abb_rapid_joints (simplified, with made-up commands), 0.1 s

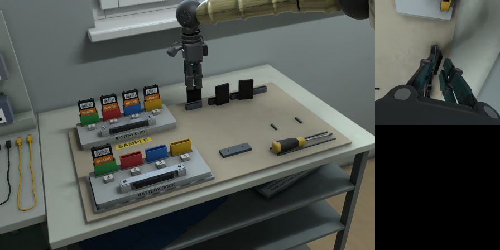R joints 108 27 59 63 115 78 -33, 961 -236 102, 0 0 -100, 88 -48 0, 21. Torso joints 500. Base. Camera 71 503 667, 66 -52 -54, -64 -76 -5
MoveAbsJ [108.0,27.1,58.6,62.6,115.2,78.2,-33.0], v10, fine, tool0;
g_MoveTo 21.5;
Set_torso [500.0];
Set_base [0.0,0.0,0.0];

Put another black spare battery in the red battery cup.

MoveAbsJ [107.1,27.2,58.4,62.8,114.8,77.1,-32.8], v150, fine, tool0;
